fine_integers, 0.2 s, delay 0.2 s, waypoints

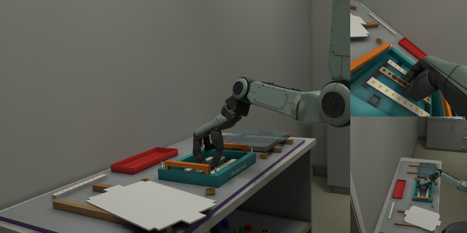R 444 -312 36, 2 -1 -100, 94 -35 2, 13, tips 19 40 149, 30 72 150, 8 73 150, -14 50 71. Base. Camera 271 879 370, 22 -96 -15, -97 -22 -6
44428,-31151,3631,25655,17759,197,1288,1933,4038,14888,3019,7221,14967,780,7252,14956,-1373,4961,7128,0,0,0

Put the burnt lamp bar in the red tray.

44462,-31123,6907,25569,17710,256,21,2064,5692,14389,2997,6574,14808,805,6648,14736,-1373,5051,6873,7,0,9
